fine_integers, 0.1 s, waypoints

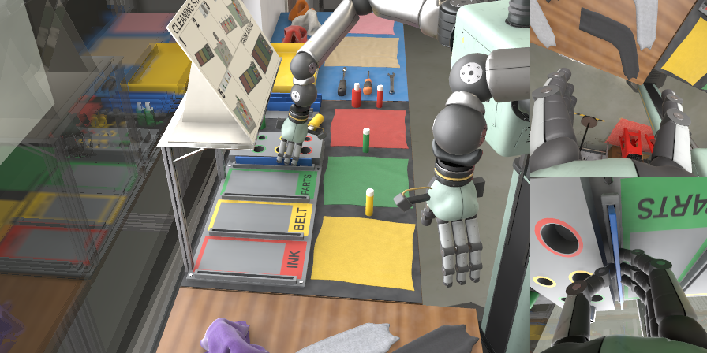R 505 -404 47, 24 -7 -97, 31 95 1, 0, tips 0 -10 144, 23 7 146, 0 8 147, -23 8 146. L 380 411 376, 0 0 -100, 0 -100 0, 126, tips 0 76 145, 23 -74 147, 0 -74 147, -23 -74 147. Base. Camera 765 1136 1097, -10 -81 -58, -98 17 -7
50520,-40412,4675,4500,28580,-426,5,0,-1023,14445,2303,749,14569,0,752,14661,-2303,810,14613,37968,41099,37578,31409,-3,-28,12610,0,7574,14486,2303,-7409,14653,0,-7409,14653,-2303,-7409,14653,0,0,0

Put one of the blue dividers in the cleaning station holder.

50647,-40449,4392,4560,28851,-318,92,0,1006,13421,2303,-361,14033,0,-636,14060,-2303,-347,14070,37963,41139,37570,31407,-2,-12,12610,0,7574,14486,2303,-7409,14653,0,-7410,14652,-2303,-7410,14652,4,-1,5
